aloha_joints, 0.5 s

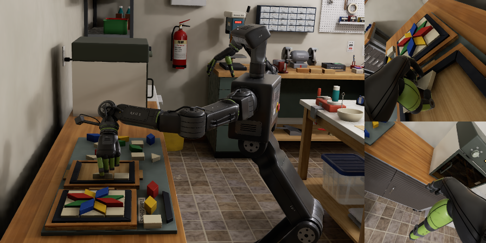R joints 137 91 -74 131 -65 104 -147, 250 -320 261, -1 0 -100, 97 26 -1, 96, tips 15 -12 123, 21 106 124, 4 106 125, -13 107 122, -28 104 102. L joints 82 75 -80 78 52 -107 110, 402 635 39, -1 2 -100, 40 -92 -3, 17, tips 17 -24 106, 17 -69 108, 6 -45 64, -10 -42 57, -22 -41 52. Torso joints 419. Base. Camera -286 1931 615, 30 -92 -25, -95 -32 4
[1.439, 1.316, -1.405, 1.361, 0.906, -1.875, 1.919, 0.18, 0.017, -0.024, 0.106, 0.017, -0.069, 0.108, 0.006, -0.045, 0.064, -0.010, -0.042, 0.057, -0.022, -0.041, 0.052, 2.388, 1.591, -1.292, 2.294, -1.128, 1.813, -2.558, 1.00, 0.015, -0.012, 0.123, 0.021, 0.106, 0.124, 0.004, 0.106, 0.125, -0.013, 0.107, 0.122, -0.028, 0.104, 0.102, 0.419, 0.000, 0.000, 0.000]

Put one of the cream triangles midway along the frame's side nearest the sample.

[1.416, 1.318, -1.409, 1.361, 0.911, -1.852, 1.933, 0.02, 0.018, -0.028, 0.105, 0.018, -0.064, 0.107, 0.006, -0.045, 0.065, -0.011, -0.043, 0.057, -0.021, -0.041, 0.052, 2.388, 1.591, -1.292, 2.294, -1.128, 1.813, -2.558, 1.00, 0.015, -0.012, 0.123, 0.021, 0.106, 0.124, 0.004, 0.106, 0.125, -0.013, 0.107, 0.122, -0.028, 0.104, 0.102, 0.419, 0.000, 0.000, 0.000]
